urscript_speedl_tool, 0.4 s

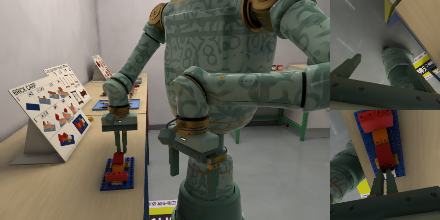R -149 346 776, 0 100 1, -100 0 -9, 8. L 55 303 502, 0 100 0, -59 0 80, 110. Base. Camera 410, 0 26 96, 100 2 0

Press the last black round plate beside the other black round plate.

speedl(in_tool([-0.001, 0.002, 0.005, 0.00, 0.00, 0.00]), a=5) # right
rq_move(254) # right
speedl(in_tool([0.000, 0.000, 0.000, 0.00, 0.00, 0.00]), a=5) # left
rq_move(0) # left
set_base([0.000, 0.000, 0.000])
